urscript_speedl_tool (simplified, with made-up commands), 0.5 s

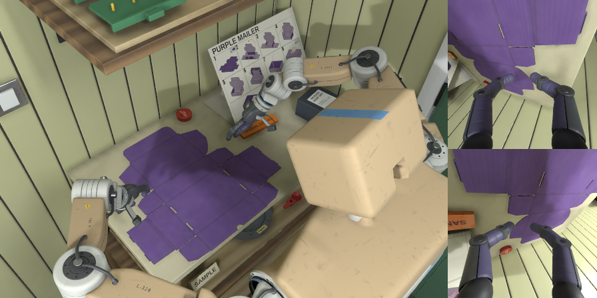R 28 969 944, -57 82 -8, -54 -44 -72, 26, tips 0 -22 146, 0 21 146. L -251 970 692, 14 82 55, -77 44 -46, 26, tips 0 22 146, 0 -21 146. Base. Camera 1053, 0 74 67, 100 0 0

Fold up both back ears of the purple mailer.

right: speedl(in_tool([0.009, -0.011, 0.030, 0.00, 0.00, 0.01]), a=5)
right: rq_move(202)
right: set_thumb([0.000, 0.000, 0.000])
right: set_index([0.000, 0.000, 0.000])
left: speedl(in_tool([0.009, 0.009, 0.031, 0.00, 0.00, 0.00]), a=5)
left: rq_move(201)
left: set_thumb([0.000, 0.000, 0.000])
left: set_index([0.000, 0.000, 0.000])
set_base([0.000, 0.000, 0.000])
